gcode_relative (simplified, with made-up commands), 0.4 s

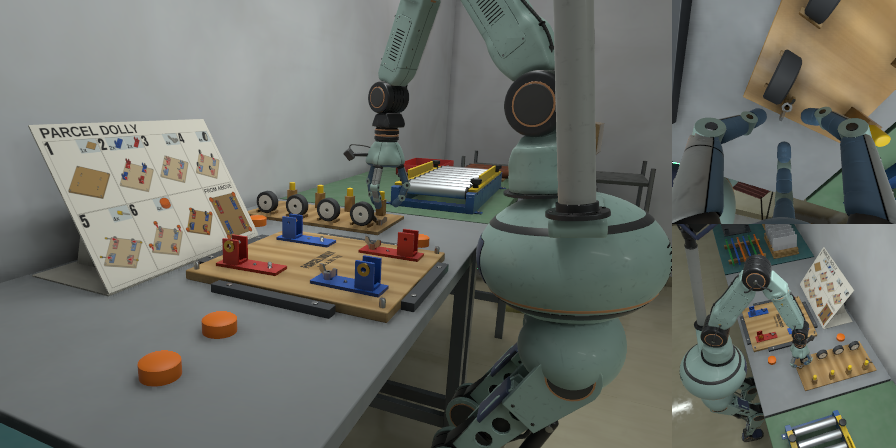R 332 -123 872, 1 0 -100, -3 -100 0, 46, tips 0 -31 146, 27 15 147, -27 16 147. Base. Camera -85 1037 1114, 41 -88 -24, -90 -43 2

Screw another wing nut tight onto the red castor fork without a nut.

G91 G1 X-0.2 Y1.0 Z-6.9 A0.0 B0.0 C0.0 S45.7
